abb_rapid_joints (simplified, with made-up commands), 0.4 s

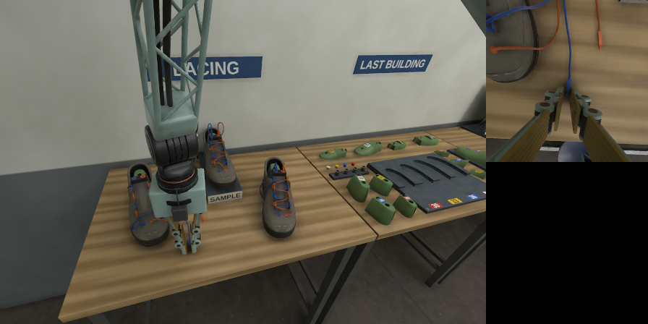R joints -16 44 112 0 23 21, 719 198 24, 1 0 -100, -10 -100 0, 14. Torso joints 162. Camera 305 176 585, 79 -25 -56, -28 -96 3
MoveAbsJ [-16.0,44.1,112.2,0.3,23.3,21.4], v10, fine, tool0;
g_MoveTo 14.0;
Set_torso [162.4];

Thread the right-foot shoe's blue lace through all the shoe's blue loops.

MoveAbsJ [-15.3,44.3,108.8,0.1,26.8,20.9], v80, fine, tool0;
g_MoveTo 35.3;
